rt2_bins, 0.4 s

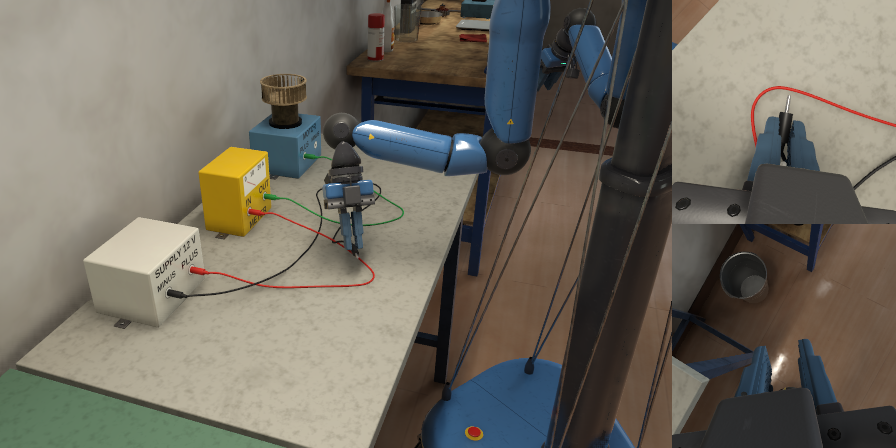R 418 -390 175, 48 -15 -87, -30 -95 0, 28. L 195 467 68, -41 19 -89, 42 91 0, 11. Base. Camera -670 1138 733, 70 -51 -49, -59 -81 -1

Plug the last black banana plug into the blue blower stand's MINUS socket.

0 128 128 128 128 128 128 178 147 118 133 128 128 108 254 128 128 128
